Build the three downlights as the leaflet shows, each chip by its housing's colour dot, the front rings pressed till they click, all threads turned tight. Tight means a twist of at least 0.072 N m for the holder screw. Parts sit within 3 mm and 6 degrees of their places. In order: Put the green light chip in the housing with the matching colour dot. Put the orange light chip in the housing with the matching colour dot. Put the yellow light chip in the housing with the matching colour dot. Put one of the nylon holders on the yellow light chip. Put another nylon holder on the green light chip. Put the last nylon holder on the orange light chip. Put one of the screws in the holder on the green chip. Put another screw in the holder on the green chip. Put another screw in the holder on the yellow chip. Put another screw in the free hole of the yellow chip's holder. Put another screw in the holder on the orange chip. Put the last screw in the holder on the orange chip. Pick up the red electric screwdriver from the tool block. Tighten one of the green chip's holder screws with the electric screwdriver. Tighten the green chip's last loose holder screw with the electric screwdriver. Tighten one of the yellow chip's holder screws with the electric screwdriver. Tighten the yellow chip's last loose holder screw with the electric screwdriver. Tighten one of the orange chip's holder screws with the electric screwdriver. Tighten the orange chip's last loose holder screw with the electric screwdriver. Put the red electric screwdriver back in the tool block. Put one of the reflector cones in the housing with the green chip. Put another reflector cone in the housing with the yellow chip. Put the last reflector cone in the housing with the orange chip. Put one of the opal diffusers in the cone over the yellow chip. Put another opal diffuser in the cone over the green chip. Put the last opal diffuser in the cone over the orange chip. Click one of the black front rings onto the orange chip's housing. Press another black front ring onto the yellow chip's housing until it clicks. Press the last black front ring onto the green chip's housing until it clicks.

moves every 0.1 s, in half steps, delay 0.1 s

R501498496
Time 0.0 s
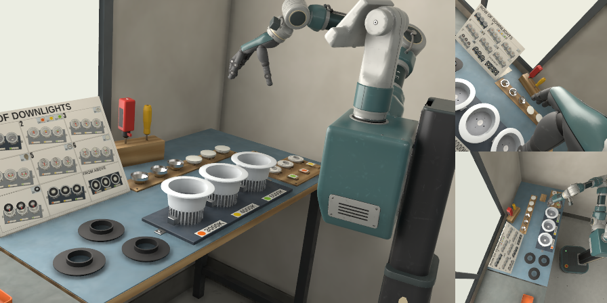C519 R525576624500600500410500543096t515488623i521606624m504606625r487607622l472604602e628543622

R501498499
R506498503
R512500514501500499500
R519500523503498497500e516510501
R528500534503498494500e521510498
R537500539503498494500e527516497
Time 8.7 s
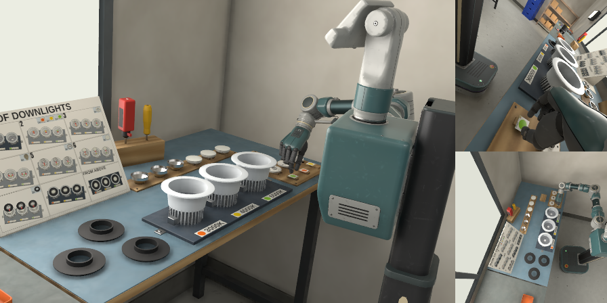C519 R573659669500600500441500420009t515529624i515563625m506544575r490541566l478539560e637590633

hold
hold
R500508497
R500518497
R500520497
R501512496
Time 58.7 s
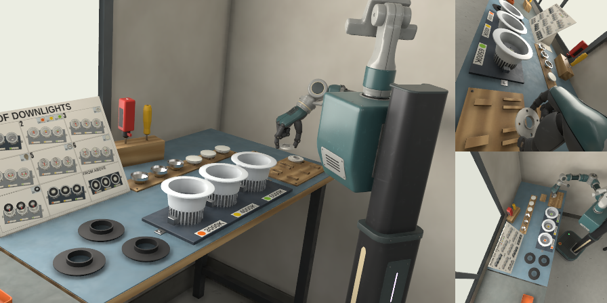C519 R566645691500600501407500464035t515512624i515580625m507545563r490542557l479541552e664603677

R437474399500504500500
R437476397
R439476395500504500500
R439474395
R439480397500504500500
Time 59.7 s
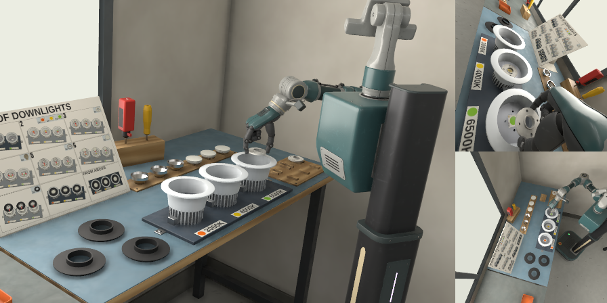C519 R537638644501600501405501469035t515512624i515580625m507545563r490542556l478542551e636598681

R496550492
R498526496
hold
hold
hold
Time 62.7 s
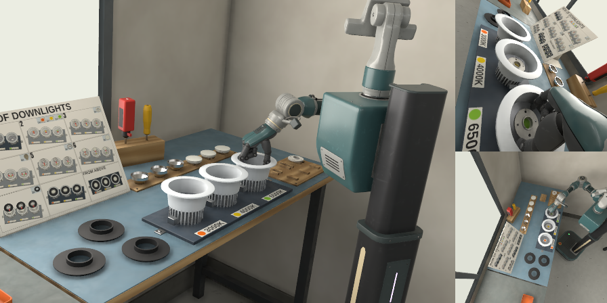C519 R536649642501600501404501471040t515509624i515584625m507545563r490542556l478542551e635605680

R506414510m500500501r500500501l500500501e506446508
R516414522t500499500m500499505r500500503l500499504
R533444552m500499506r500499504l500499503
R549488576m500500506r500498507l501498505
R559520593t500501500m500500506l500499503
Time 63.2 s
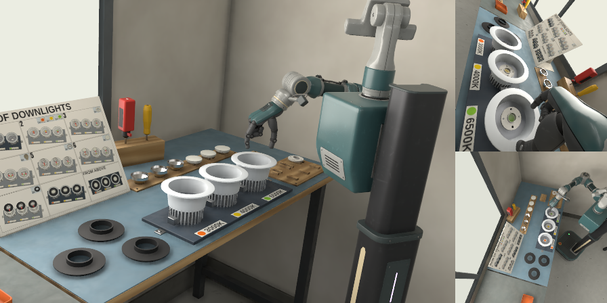C519 R541633649500600501404501471043t515507624i515586625m507544568r490542559l478541554e639596681

R559528593500498500500m500500505r500499505l500500503
R557528591l500500502
R557528591r500500502
R559528591m500500501l501499502
R559528591500498500500e548508486
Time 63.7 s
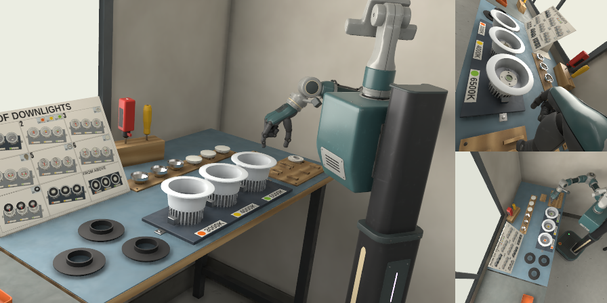C519 R557641676500600501404500470042t515507624i515586625m507544574r490540566l478539558e660602678

R559526593
R557526593
R557528593500498498500
R557528591
R557530591
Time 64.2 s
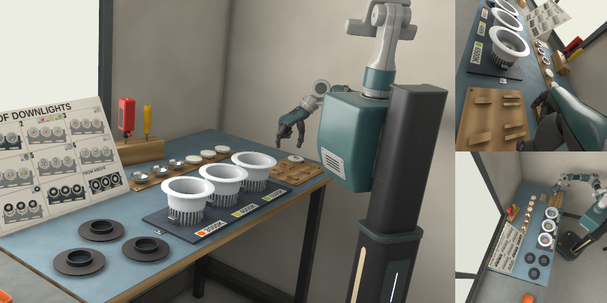C519 R571647697500600500405500469042t515507624i515586625m507544574r490540566l479539559e667604676

R553536583
R537546558e498512498
R520552530
R506536508
hold
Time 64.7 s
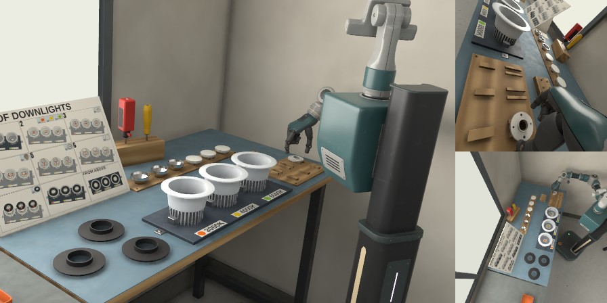C519 R581658713500600500405500469042t515507624i515586625m507544574r490540566l479539559e668607675

hold
hold
hold
R498512500
R496526500500498502500
R498530498
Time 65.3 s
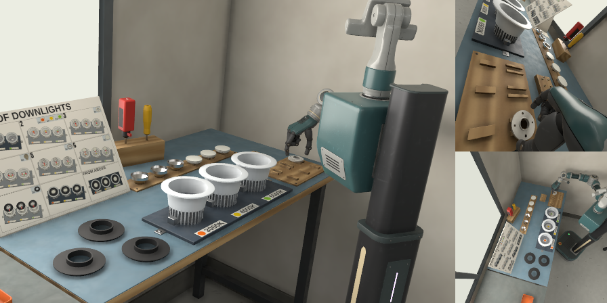C519 R581659713500600500405500469042t515507624i515586625m507544574r490540566l479539559e668608675

R498520498
R500508498
hold
hold
Rt500505500i500494500
hold
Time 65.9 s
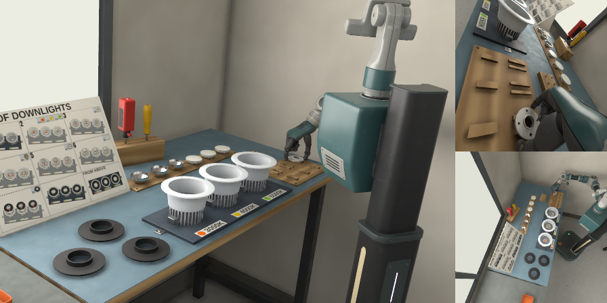C519 R581664713500600500405500468042t515507624i515586625m507544574r490540566l479539559e667611674

hold
Rt500499500i500499500
Rt500504500i501495500m500500499r500500499
Rt501509500i501491500m500500497r500500497l500500498
Rl501500497
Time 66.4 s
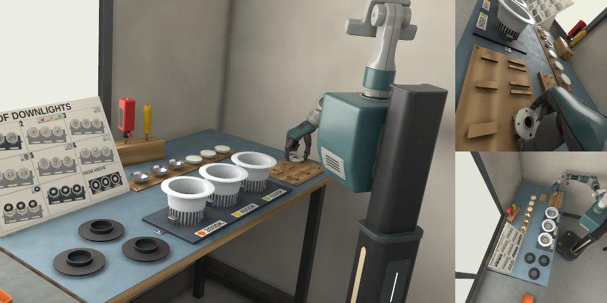C519 R581664713500600500405500468036t515511624i515580625m507544573r490540565l479539559e667611674

Rt501510499i501491499m500500497r500500497
Rm500500497r500500497l501501497
Rm500500497r500500497
Rm500500497r500500497l500500498
R498498496m500500497r500500497l500500498
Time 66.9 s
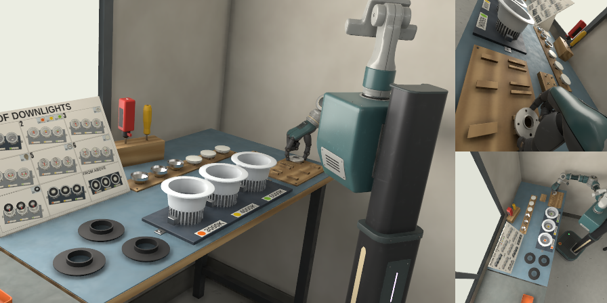C519 R581664713500600500405500468035t515512624i515580625m507544569r490540561l479540555e667611674

R498486496
R498468498m500500497r500501497l500501498
R500440498
R500422496
R500406498m500501498r499501499l500501499e502458508
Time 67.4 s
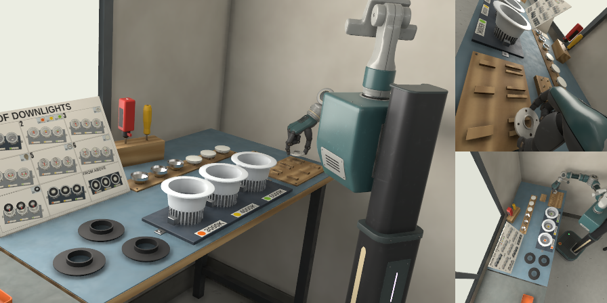C519 R580656713499600500405500468035t515512624i515580625m507544565r491541557l479540552e667609675

R498404498e502456506
R498418498
R498440496i500491499r500502499
R498466496
hold
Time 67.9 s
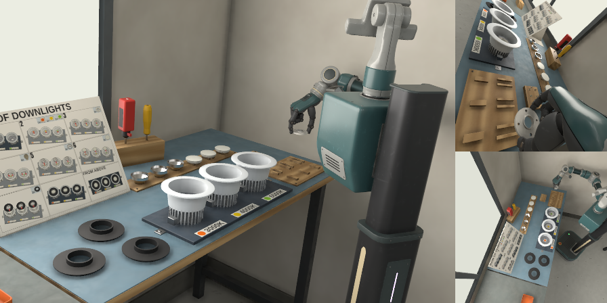C519 R580637713499600500405500468036t515512624i515580625m507545563r490542556l478541551e668600676

hold
hold
B499501503
B497504510
B493509522
B489514534
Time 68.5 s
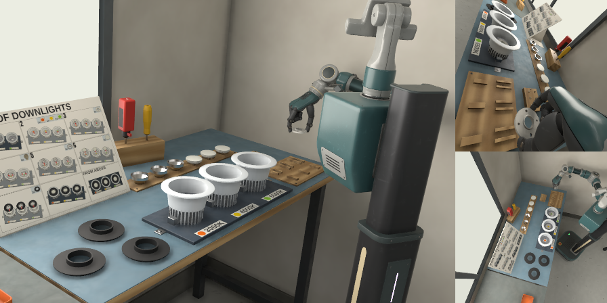C519 R578636712499600500406499466036t515512624i515580625m507545563r490543556l478541551e666599676

B485519546
B482522556
R500498498 B480525565
B477527572
B475530577
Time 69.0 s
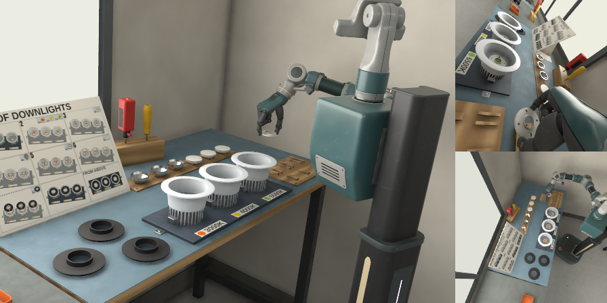C519 R546636692500600500414500450036t515512624i515580625m507545563r490543556l478541551e642599674

B473532581
B473532584
B472532585
B473531584
B474531580
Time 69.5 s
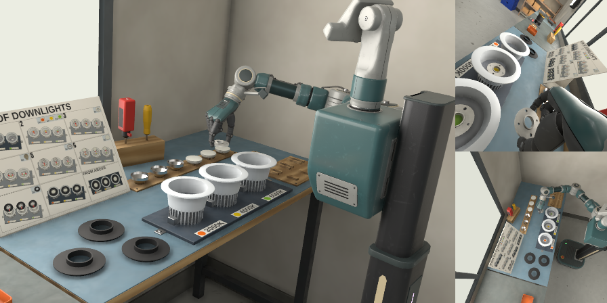C519 R504636650500600500432500427036t515512624i515580625m507545563r490543556l478541551e602599660

B476529575
B478527569
B480523562
B483520552
B487516541
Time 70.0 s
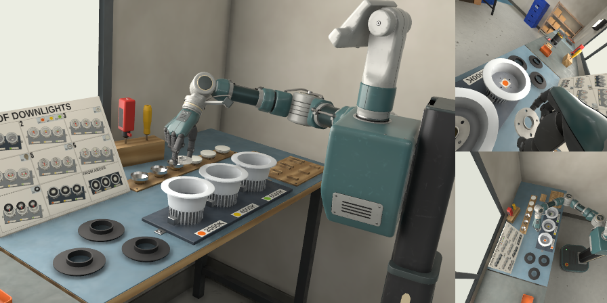C519 R480636605500600500452500412036t515512624i515580625m507545563r490543556l478541551e571599639

B491512530
B495507519
hold
hold
hold
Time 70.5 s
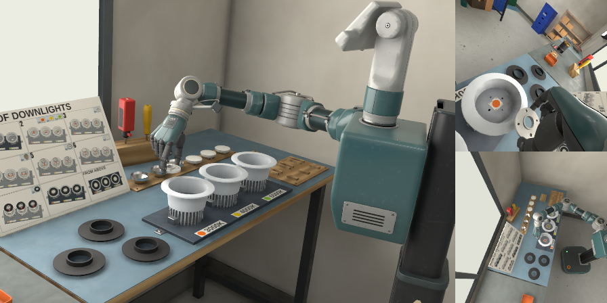C519 R474636591500600500459500409036t515512624i515580625m507545563r490543556l478541551e561599629

hold
hold
R506492492500508500500
R510488488500516500500
R518492484500526500500
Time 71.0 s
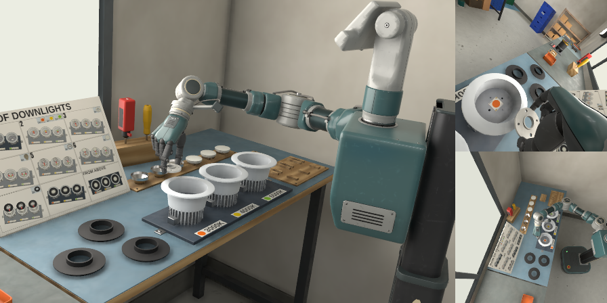C519 R475635591500600500455500411036t515512624i515580625m507545563r490543556l478541551e562599629

R521500478500532500500
R524506475500536500500
R524506475500538500500
R524506475500538500500
R524506475500538500500
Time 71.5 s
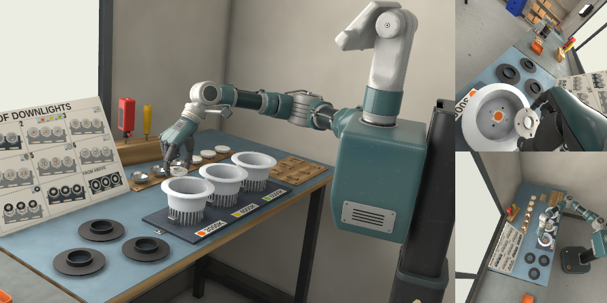C519 R480636586500600500432500427036t515512624i515580625m507545563r490543556l478541551e570598633

R522506474500536500500
R522506474500536500500
R522506474501538499500e517490506
R524508475501538499500e513488505
R521520478500534500500
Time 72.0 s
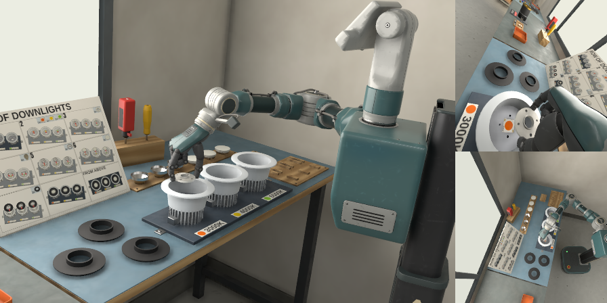C519 R485638580500600500412500453036t515512624i515580625m507545563r490543556l478541551e576597635

R518536481500528500500
R512548486500518500500
R506548492500508500500
R503534494
hold
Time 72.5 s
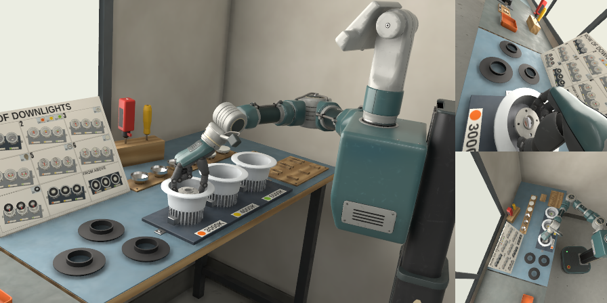C519 R488647577500600500405500469036t515512624i515580625m507545563r490543556l478541551e577599635

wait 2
R501498499
hold
R501498501
hold
R500498500
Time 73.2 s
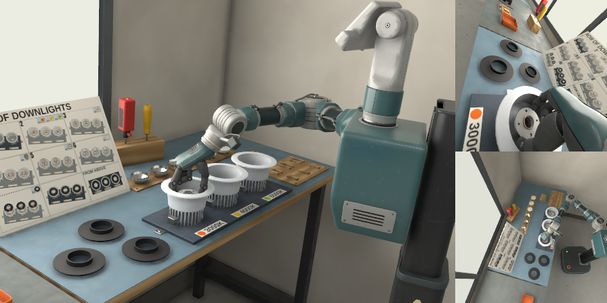C519 R489648577500600500405500468036t515512624i515580625m507545563r490543556l478541551e578600635

hold
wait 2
R500502497500504500500
R500504497
R500506497500504500500
R500506497500504500500
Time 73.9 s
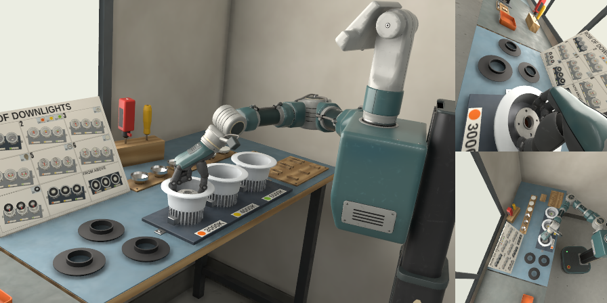C519 R488649578500600500405500470036t515512624i515580625m507545563r490543556l478541551e577600635

R500506497
R500506497
hold
Rt499509499
hold
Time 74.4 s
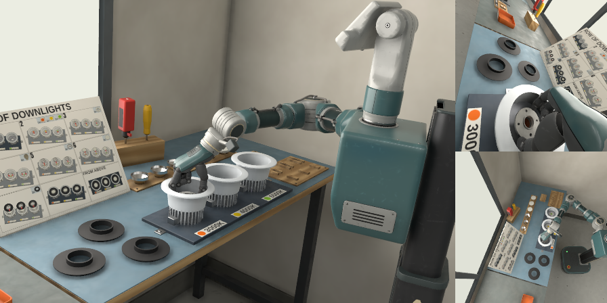C519 R488650578500600500404500472036t515512624i515580625m507545563r490543556l478541551e577601635

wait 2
Rt501507500i501493500
Rt500502500i500498500
Rt500499500i500501500
Rt500499500i500501500
Rt500498500i500502500
Rt500498500i500502500
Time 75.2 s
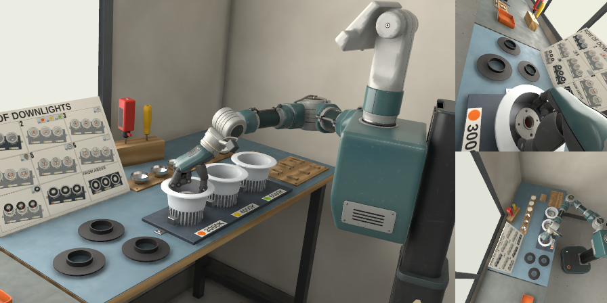C519 R488650577500600500404500472038t514510624i515581625m507545563r490543556l478541551e577601635

Rt500498500
Rt501500500i500502500m500499503r500499502l500499502
hold
hold
Rr500500501
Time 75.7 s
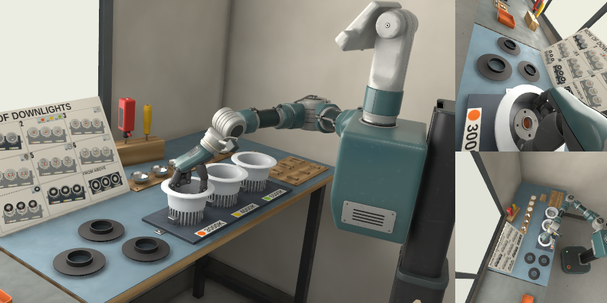C519 R488650578500600500404500472040t514509624i515584625m507544565r490542557l478541553e577601635

Rt500499500
hold
R502500496
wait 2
R502474496
R502448496
R501434499m500500501r500499501l501500501
R501442499t501500500m500500504r500498503l501499502
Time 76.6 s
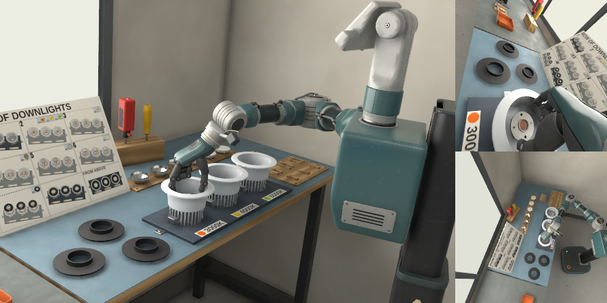C519 R488644577500600500404500472040t514509624i515584625m507544566r490542558l478540553e577599635

R501462499m500500506r500498504l501498503
Rt500501500m500500506r500498503l501498503
Rt500501500m500500504r500500502
Rm500500503r500500502l500500502
Rr500500502
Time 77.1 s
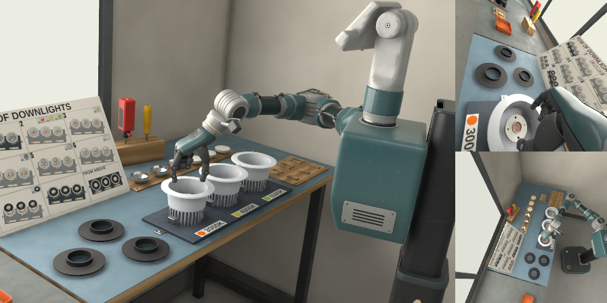C519 R488638577500600500404500472040t515509624i515584625m507544574r490540564l479538558e577597635

Ri500501500
Rt500495501i500507501
Rt500487501i500514500r500500501
Rt500482499i500518498l500500501
Rt501484498i501514498r500501501
Ri501508498r500501501
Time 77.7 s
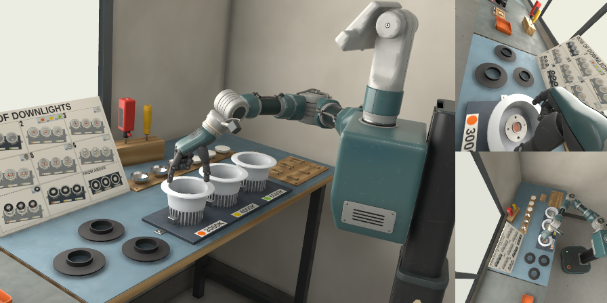C519 R488638577500600500404500472062t515495625i514600625m507544574r490540565l479538559e577597635

Rt500495499l500501501
hold
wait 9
R508486517503502500500t500501500i500496501
R517476542504504502500t500507502i500487502
R531480572506506500500t500512501i500482496e564480517
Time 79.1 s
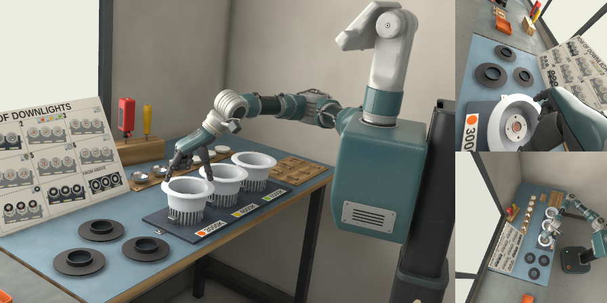C519 R488637578500600500404500472071t515488623i515605624m507544574r490540566l478539560e577596636

R540496591506506500500t500514501i500485494
R544502604507508502500t500512497i500488486
R543504605507508502500t500510492i501489486
R543504605508508500500t500512484i501489490
R543506605508508500500t500510485i501490496
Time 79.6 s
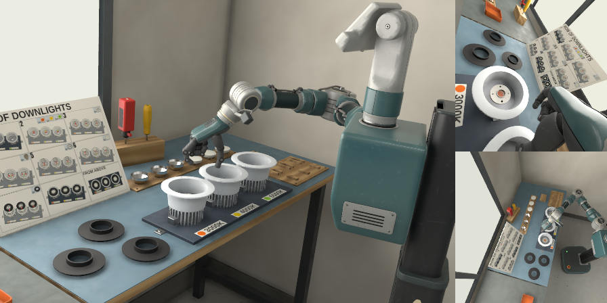C519 R499635604499600506402500479038t516508620i516578610m507544574r491540566l478539560e600593639

R543504605508508500500t501511489i501490499
R543504605507508499500t501511496i501490500
R543504605508508500500t502510499i501495500
R543504605508508500500t501510500i500496500
R543504605508508500500i500498500
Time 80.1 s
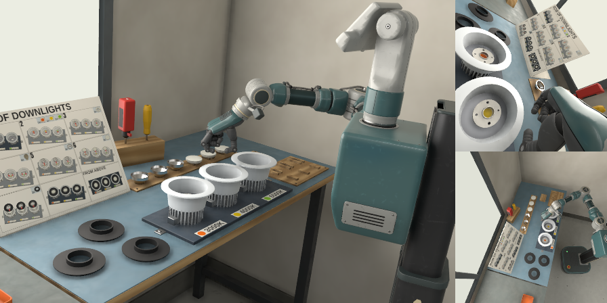C519 R508637629499599512401501485016t517523607i517565608m507544574r491540566l478539560e614592638

R543504605508508500500t500501500i500499500
R543504605508508500500t500497499i501497499m500500499r500500499l500500499
R543504605508508500500t500498500i500499500m499500500r499500500l501500500
R543502605507508502500
R543504605507508502500t500503499i500498499m500500499r500500499l500500499
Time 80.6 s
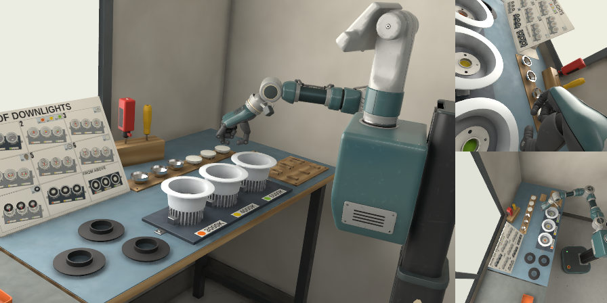C519 R519638657500598519400502492011t517527606i518562607m507544574r490540565l479539559e623590636

R544504606508510500500t500502500i500501500m500500501r500500501l500499500
R543504605508510500500t500501499i500500499m500500501l500499500
R543504602508508500500t500502500i500502500m500500501r500500501l500500501
R543504605508508500500i500501500
R543504605508508500500
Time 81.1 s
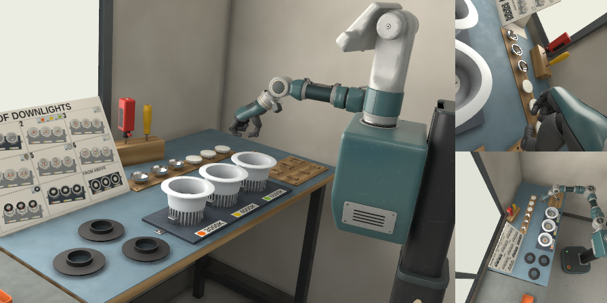C519 R531640687501597525400501500008t517530606i518563607m506544575r490540566l478539560e624590636

R543504605508508500500
R543514602510508502500e468504510
R539528595508508500500e459508511
R532556576507506502500e456512511
R521580552506504500500
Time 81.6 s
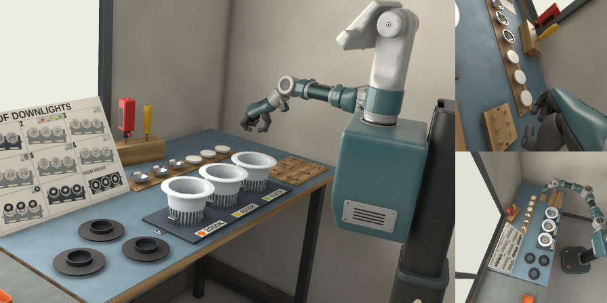C519 R541644714502595531400500507008t517531606i518563607m506544575r490540566l478539560e616592638

R513586526
R505574506
R503540497
R500512494
hold
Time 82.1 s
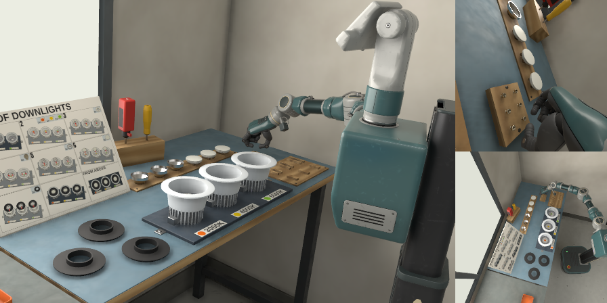C519 R543661719503595532400500508008t517531606i518563607m506544575r490540566l478539560e611596638

hold
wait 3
R500496494
hold
hold
R502496496
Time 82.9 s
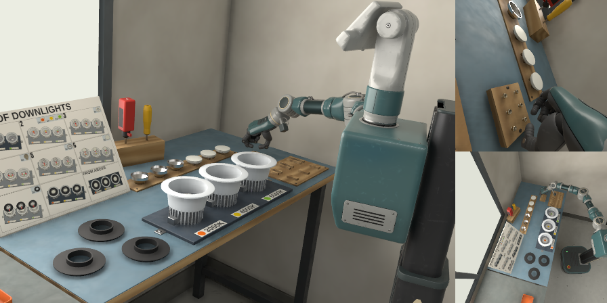C519 R543661719503595532400500508008t517531606i518563607m506544575r490540566l478539560e612596638

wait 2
R497506497
R493516498
R492520497
R496514498
hold
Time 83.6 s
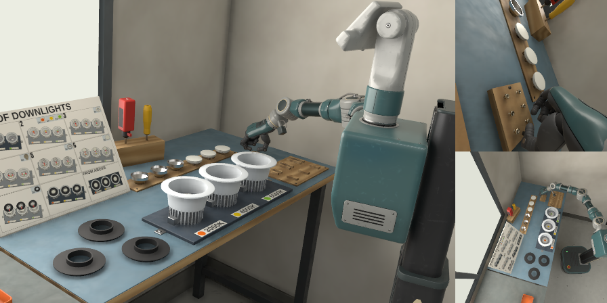C519 R541665719503595532400500508008t517531606i518563607m506544575r490540566l478539560e609598638

R502500496
hold
Rt500505500i500496500
hold
Ri500496500
Ri500496500
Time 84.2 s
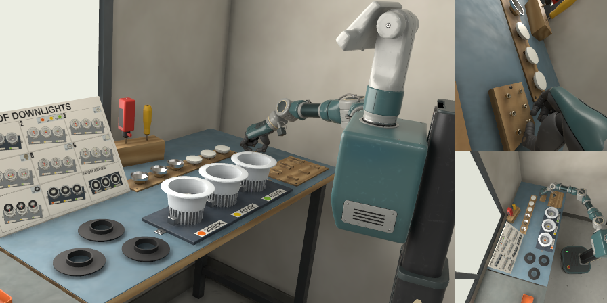C519 R541665719503595532400500508003t517534606i518561607m506544574r490540566l478539560e609598638

Rt500501500i500496500
Rt500501500i500495500
Rt500502500i500495500
Rt500503500i500495500
Rt500500499i500499499m500500499r500500499l501500499
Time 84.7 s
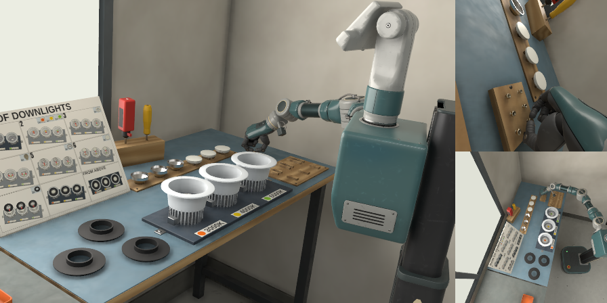C519 R541665719503595532400500508000t517536606i519555608m506544574r490540566l478539560e609598638

Rm500500497r500500497l501500498
Rl501500497
Rt501503499i501498499m500500497r500500497
Rm500500498l500501498
Rm500500498r500501498
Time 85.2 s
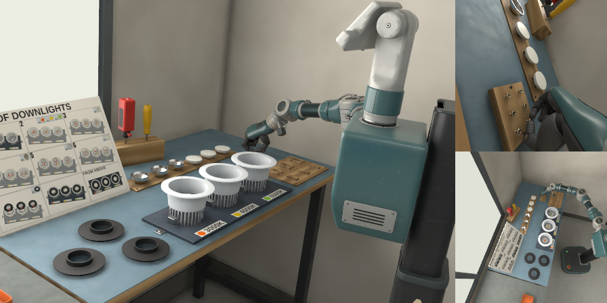C519 R541665719503595532400500508000t517536606i519555607m506544571r490540563l479539557e609598638

Ri500497499
R502496496
R502490496
R502478496
R500458492500502500500
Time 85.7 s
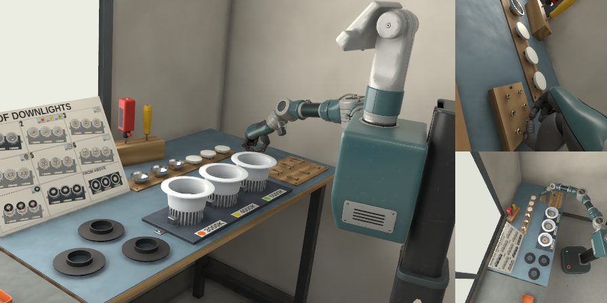C519 R542664719503595532400500508000t518536607i519555608m506544570r490541562l479540556e609598638

R501444480
R499448449500508500500
R496458416499512501500
R494466394499514501500
R496466389499514501500
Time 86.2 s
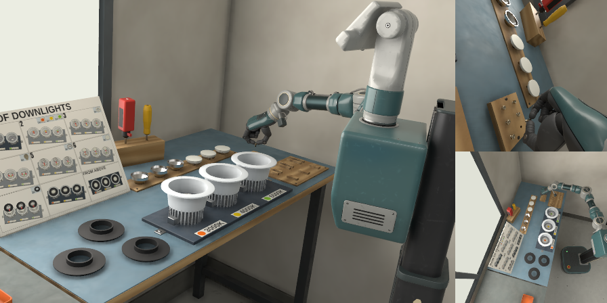C519 R541654711504595532401500513000t518536607i519555608m506544569r490541562l479540556e620592637

R495468388497516500500
R493468389497516500500
R493468389497516500500
R494466391497516500500
R494468391497516500500
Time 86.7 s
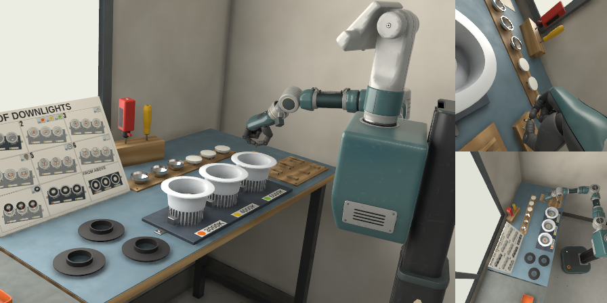C519 R540645681508595530404500527000t518536607i519555608m506544569r490541562l479540556e636586631

R494468391499516501500e517498492
R494470391497516500500e510504496
R496474392497516500500
R495498406497512500500
R496526425497510500500
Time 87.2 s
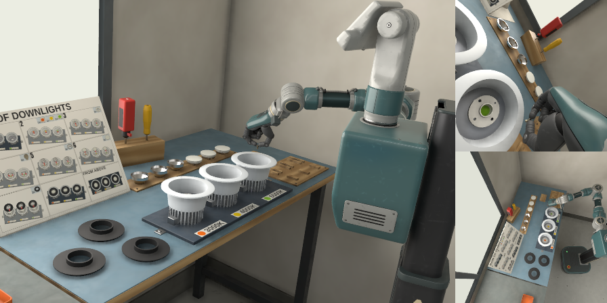C519 R539638654512595528408500540000t518536607i519555608m506544569r490541562l479540556e638586630

R499546455
R501552477
R500536492
R502514496500502500500
R500500497
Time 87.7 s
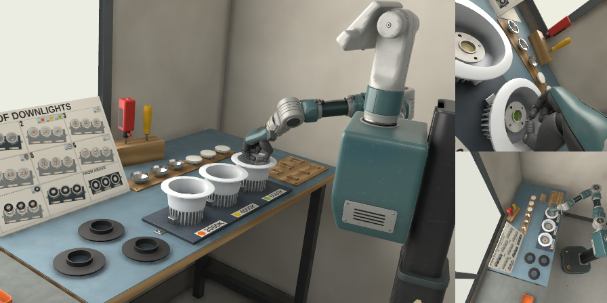C519 R538648646513596526410500543000t518536607i519555608m506544569r490541562l479540556e636586631

hold
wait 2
R501498499
R501498501
hold
R500500500
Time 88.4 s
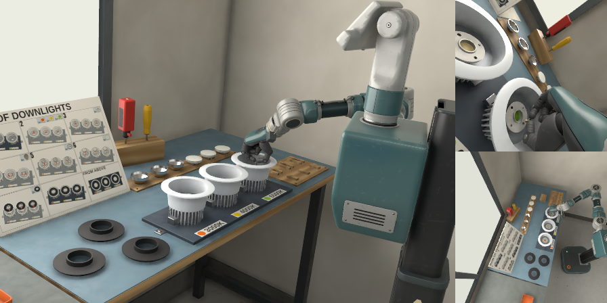C519 R538648647513596526410500544000t518536607i519555608m506544569r490541562l479540556e636587631

R500500497
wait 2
R504506502499500499500
R507512505497502494500
R507512505
R503508500
